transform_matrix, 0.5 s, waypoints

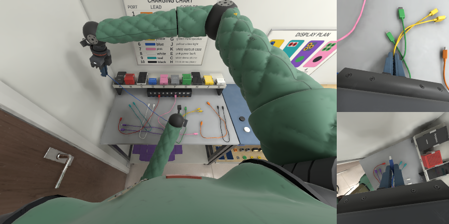R 744 249 1134, 9 25 -96, 94 -33 1, 8. L 555 -171 819, 48 -29 -83, -52 -85 0, 3. Base. Head -9 54. Camera 134 -12 1549, 57 -9 -82, -16 -99 0
right matrix: 0.321 0.942 0.094 0.744 0.910 -0.334 0.247 0.249 0.264 0.006 -0.965 1.134; gripper: 0.008
left matrix: 0.704 -0.522 0.483 0.555 -0.433 -0.853 -0.291 -0.171 0.563 -0.004 -0.826 0.819; gripper: 0.003
base: 0.000 0.000 0.000
head: -0.164 0.948

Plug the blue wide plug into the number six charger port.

right matrix: 0.320 0.943 0.092 0.744 0.910 -0.333 0.247 0.248 0.264 0.005 -0.965 1.147; gripper: 0.000
left matrix: 0.704 -0.521 0.482 0.555 -0.434 -0.853 -0.290 -0.171 0.562 -0.005 -0.827 0.817; gripper: 0.000
